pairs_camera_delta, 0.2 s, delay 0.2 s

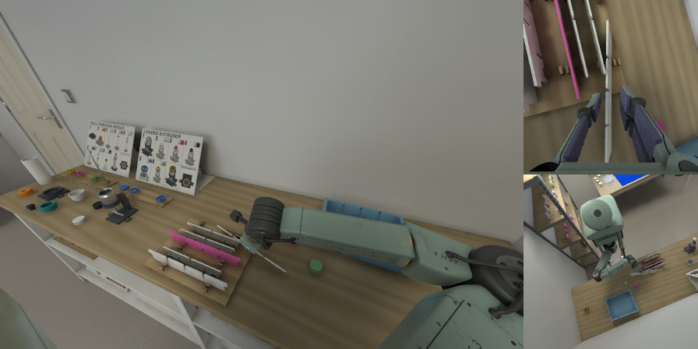R -34 215 558, -18 51 84, 57 -64 51, 31. Base. Camera 1369, 0 -85 -53

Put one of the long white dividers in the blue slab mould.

position x=-2 y=+5 z=+10 | base forward=+0 left=+0 turn_left=+0.0
